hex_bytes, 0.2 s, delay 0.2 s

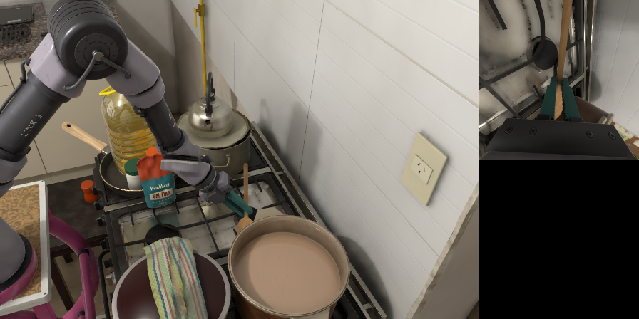R 25 841 770, 65 76 0, 76 -65 -1, 10. Camera 1803, 1 65 76, 100 -1 0

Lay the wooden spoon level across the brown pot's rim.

7F48187CB8007F3820FF1
